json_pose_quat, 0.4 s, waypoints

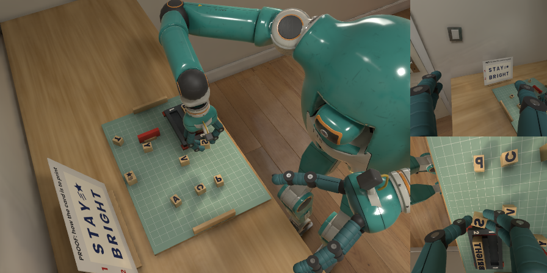R 375 -252 78, -9 1 -100, 94 -34 -9, 20, tips 0 -20 146, 12 16 146, -12 19 147. L 519 135 382, 77 -54 -35, -58 -82 0, 126, tips 0 75 145, 12 -74 147, -12 -74 147. Base. Camera 760 251 904, -38 -49 -78, -75 66 -5
{"right": {"position": [0.375, -0.252, 0.078], "rotation": [0.031, -0.817, -0.574, 0.031], "gripper": 0.020, "thumb": [0.000, -0.020, 0.146], "index": [0.012, 0.016, 0.146], "middle": [-0.012, 0.019, 0.147]}, "left": {"position": [0.519, 0.135, 0.382], "rotation": [0.173, 0.782, -0.248, 0.545], "gripper": 0.126, "thumb": [0.000, 0.075, 0.145], "index": [0.012, -0.074, 0.147], "middle": [-0.012, -0.074, 0.147]}, "base": [0.000, 0.000, 0.000]}

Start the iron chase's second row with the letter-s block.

{"right": {"position": [0.359, -0.370, 0.080], "rotation": [0.051, -0.738, -0.671, 0.051], "gripper": 0.004, "thumb": [0.000, -0.017, 0.145], "middle": [-0.012, 0.015, 0.146]}}
